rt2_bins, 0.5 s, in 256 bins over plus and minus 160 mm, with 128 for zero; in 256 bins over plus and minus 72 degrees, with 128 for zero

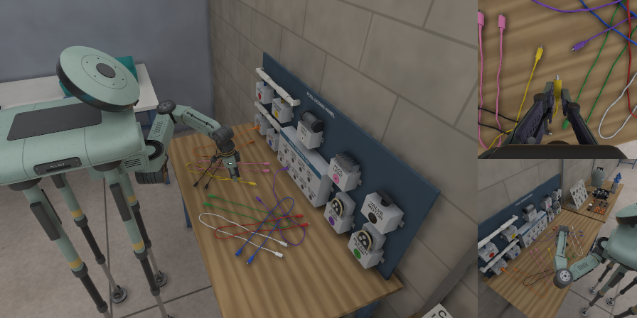R 584 -2 106, 19 -5 -98, -32 -95 -1, 13. Base. Camera 225 -991 1072, 28 72 -63, 93 -36 0

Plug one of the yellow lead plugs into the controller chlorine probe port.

0 222 101 117 128 126 150 255 128 128 128
